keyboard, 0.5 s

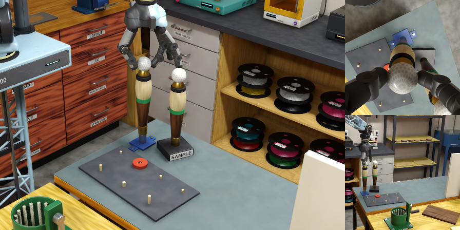R -56 599 1371, -1 100 0, 93 1 38, 37, tips 0 -32 176, 30 94 176, 0 29 178, -30 95 176. Base. Camera 1760, 2 49 87, 100 -4 0

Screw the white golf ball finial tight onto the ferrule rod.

> q4 z11 thumb 0 -19 4 index 0 4 -2 middle 0 25 6 ring 0 4 -2
